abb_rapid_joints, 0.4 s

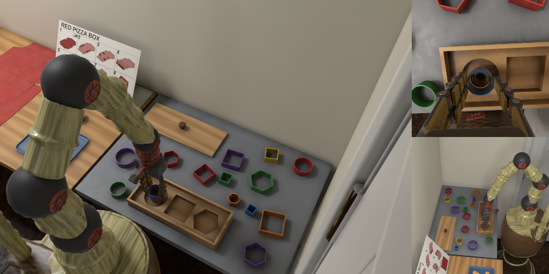R joints 8 -8 43 124 0 20 1, 345 -44 75, 0 0 -100, -16 -99 0, 49. Torso joints 266. Base. Camera -272 -452 1253, 59 21 -78, 34 -94 0
MoveAbsJ [8.1,-8.1,43.5,124.3,0.3,20.2,0.9], vmax, fine, tool0;
g_MoveTo 49.4;
Set_torso [265.6];
Set_base [0.0,0.0,0.0];

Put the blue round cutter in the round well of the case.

MoveAbsJ [8.1,-6.9,44.6,123.6,0.3,18.5,0.9], vmax, fine, tool0;
g_MoveTo 44.3;
Set_base [0.0,-0.1,0.0];
